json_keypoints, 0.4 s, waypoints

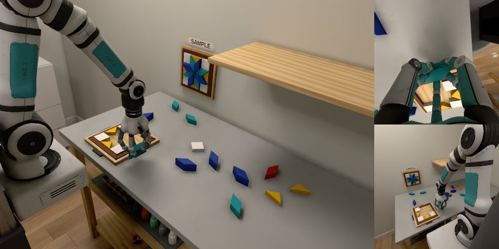R 407 -24 75, 0 -1 -100, -30 95 -1, 37, tips 0 -19 146, 26 -9 146, 17 24 147, -18 25 146, -26 -8 147. Base. Camera -114 -735 722, 64 56 -52, 68 -73 4
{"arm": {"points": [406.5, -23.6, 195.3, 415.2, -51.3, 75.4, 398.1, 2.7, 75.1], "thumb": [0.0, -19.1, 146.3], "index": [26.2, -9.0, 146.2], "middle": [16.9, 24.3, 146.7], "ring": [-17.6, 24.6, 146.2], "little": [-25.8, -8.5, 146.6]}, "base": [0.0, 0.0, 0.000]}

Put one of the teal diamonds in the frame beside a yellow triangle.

{"arm": {"points": [410.6, 77.5, 195.8, 417.4, 58.0, 75.8, 402.6, 97.1, 75.9], "thumb": [0.0, -16.7, 145.2], "index": [24.9, -6.3, 145.7], "middle": [14.0, 20.2, 144.8], "ring": [-15.1, 21.0, 144.5], "little": [-23.7, -4.9, 145.6]}}
